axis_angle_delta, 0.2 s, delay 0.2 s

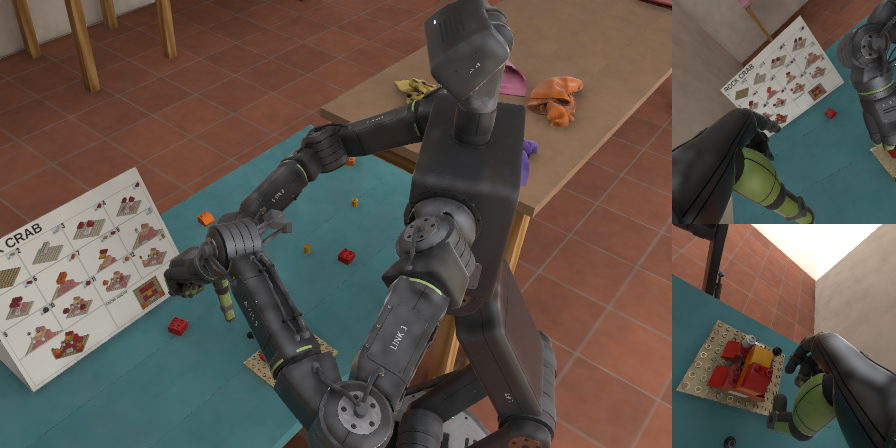R 351 126 98, 7 3 -100, -79 62 -3, 16, tips 17 25 107, 17 68 108, 6 44 74, -10 40 66, -22 39 59. L 401 288 335, 0 0 -100, -90 44 0, 72, tips 15 12 123, 15 -105 124, 6 -44 74, -10 -40 66, -22 -40 59. Base. Camera 29 981 1164, 17 -74 -65, -97 -25 4

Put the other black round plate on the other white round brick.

right position: 5.9 -3.6 -1.9; rotation: -0.02 0.11 -0.99 30.7; gripper: 1.6; thumb: 0.0 0.0 0.0; index: 0.1 -0.1 0.0; middle: 0.0 0.0 0.0; ring: 0.0 0.0 0.0; little: 0.1 0.0 0.0
left position: 0.0 0.0 0.0; gripper: 7.1; thumb: 0.0 0.0 0.0; index: 0.0 0.0 0.1; middle: 0.0 0.0 0.0; ring: 0.0 0.0 0.0; little: 0.0 0.0 0.0
base: 0.0 0.0 0.0
